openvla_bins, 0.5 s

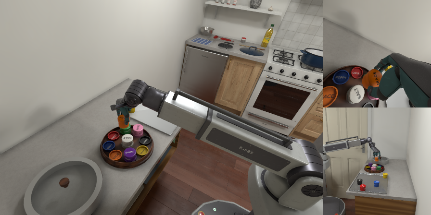R -175 47 815, -9 79 60, -53 -55 64, 47, tips 15 15 122, 24 76 123, 6 77 123, -8 28 64, -17 31 56. Camera 1565, 9 -80 -60

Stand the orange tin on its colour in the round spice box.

108 202 96 130 116 119 88 128 128 128 128 128 128 128 128 128 128 128 128 128 128 128
